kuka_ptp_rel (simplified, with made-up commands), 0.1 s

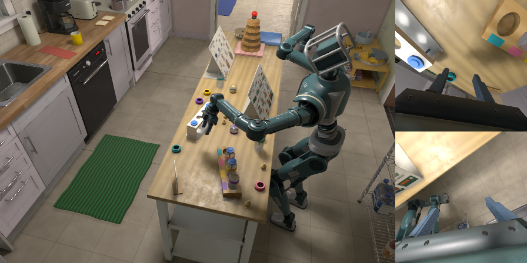R joints 103 -11 80 111 73 97 77, 304 -485 254, 0 0 -100, 0 -100 0, 110. L joints 94 66 -93 91 -105 86 75, 514 444 155, 19 23 -96, -76 65 1, 56. Torso joints 371. Base. Camera -170 1525 1297, 42 -61 -67, -83 -56 0

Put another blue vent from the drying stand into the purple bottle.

L: PTP_REL {A1 -0.60, A2 -4.19, A3 0.20, A4 -4.90, A5 0.00, A6 -0.50, A7 -0.59}
